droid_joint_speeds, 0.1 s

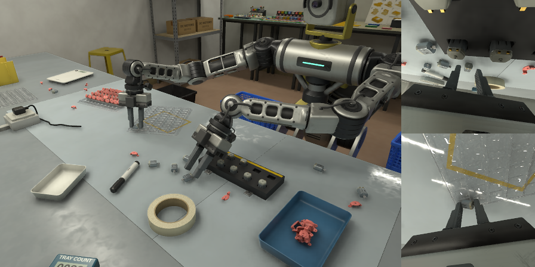R joints 59 50 -32 61 -119 98 147, 539 -462 23, 15 8 -98, -50 87 0, 27. L joints 77 -2 -81 64 42 -68 55, 609 -94 29, 62 -17 -77, 26 97 0, 34. Torso joints 240. Base. Camera 1046 352 486, -64 -60 -48, -68 73 -2

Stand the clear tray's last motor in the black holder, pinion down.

[0.00, 0.00, 0.00, 0.00, 0.00, 0.00, 0.00, 1.00, -0.06, -0.01, -0.02, -0.05, -0.05, 0.07, 0.00, 0.69, 0.000, 0.000, 0.000, 0.00]
